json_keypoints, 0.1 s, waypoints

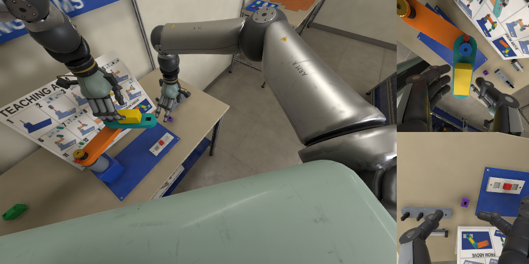R 599 4 949, -4 9 -100, -77 63 9, 63, tips 0 -48 145, 23 102 129, 0 33 133, -23 102 129. L 481 184 1114, -2 -3 -100, 98 -20 -1, 48, tips 0 34 145, 23 -32 147, 0 -32 147, -23 -32 147. Base. Camera 121 -15 1483, 49 -11 -86, -22 -98 0
{"right": {"points": [604.4, -6.2, 1068.9, 630.8, -21.8, 945.7, 567.3, 30.7, 953.2], "thumb": [0.0, -47.8, 144.7], "index": [23.0, 102.3, 129.4], "middle": [0.0, 32.6, 133.4], "ring": [-23.0, 102.5, 129.3]}, "left": {"points": [483.3, 187.6, 1234.2, 514.3, 177.3, 1113.8, 447.3, 190.7, 1114.8], "thumb": [0.0, 34.2, 145.3], "index": [23.0, -31.8, 147.0], "middle": [0.0, -31.8, 146.8], "ring": [-23.0, -31.8, 146.9]}, "base": [0.0, 0.0, 0.000]}

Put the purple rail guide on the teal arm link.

{"right": {"points": [607.1, 22.1, 1028.1, 625.2, -2.6, 907.4, 586.1, 51.6, 909.0], "thumb": [0.0, -35.5, 130.9], "index": [23.0, 102.2, 129.4], "middle": [0.0, 26.9, 130.3], "ring": [-23.0, 102.4, 129.3]}, "left": {"points": [501.5, 268.1, 1232.7, 529.5, 240.2, 1114.3, 462.3, 254.2, 1115.0], "thumb": [0.0, 34.8, 145.4], "index": [23.0, -32.0, 147.0], "middle": [0.0, -32.0, 146.8], "ring": [-23.0, -32.0, 146.8]}, "base": [-0.1, 0.5, -0.001]}
